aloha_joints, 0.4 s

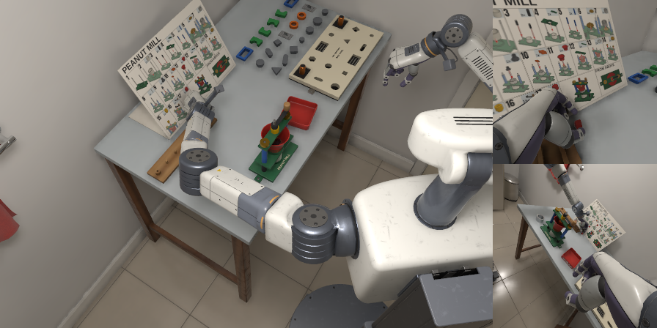R joints 70 40 -50 92 93 -84 -29, 566 -143 267, 0 1 -100, 25 97 1, 19, tips 15 25 124, 15 75 128, 6 43 74, -10 40 66, -22 39 59. L joints 72 47 -101 52 58 -14 85, 758 430 35, 40 -38 -83, -79 -61 -10, 17, tips 15 -25 124, 15 -70 125, 6 -44 75, -10 -40 66, -21 -39 60. Torso joints 742. Base. Camera -275 389 1268, 52 -5 -85, -12 -99 -2
[1.251, 0.815, -1.756, 0.913, 1.009, -0.239, 1.490, 0.18, 0.015, -0.025, 0.124, 0.015, -0.070, 0.125, 0.006, -0.044, 0.075, -0.010, -0.040, 0.066, -0.021, -0.039, 0.060, 1.223, 0.691, -0.868, 1.597, 1.629, -1.474, -0.507, 0.20, 0.015, 0.025, 0.124, 0.015, 0.075, 0.128, 0.006, 0.043, 0.074, -0.010, 0.040, 0.066, -0.022, 0.039, 0.059, 0.742, 0.000, 0.000, 0.000]

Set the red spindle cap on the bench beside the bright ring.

[1.229, 0.797, -1.756, 0.879, 1.018, -0.217, 1.483, 0.18, 0.015, -0.025, 0.124, 0.015, -0.070, 0.125, 0.006, -0.044, 0.075, -0.010, -0.040, 0.066, -0.021, -0.040, 0.060, 1.223, 0.691, -0.868, 1.597, 1.629, -1.474, -0.507, 0.20, 0.015, 0.025, 0.124, 0.015, 0.075, 0.128, 0.006, 0.043, 0.074, -0.010, 0.040, 0.066, -0.021, 0.039, 0.059, 0.742, 0.000, 0.000, 0.000]
